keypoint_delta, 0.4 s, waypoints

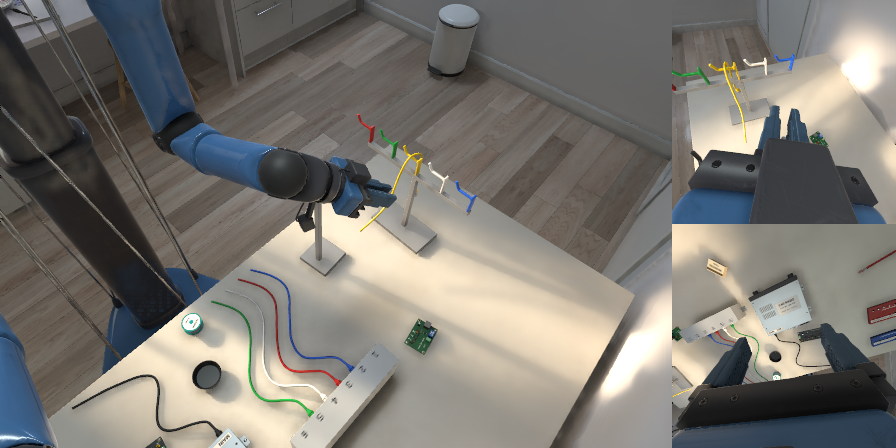R -204 593 16, 8 100 -2, -83 6 -56, 94. L 104 611 513, 78 56 28, 32 3 -95, 14. Base. Camera 1733, 2 81 59, 100 -2 0

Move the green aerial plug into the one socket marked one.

R500500500 L452536429492511416517510448 B500500500
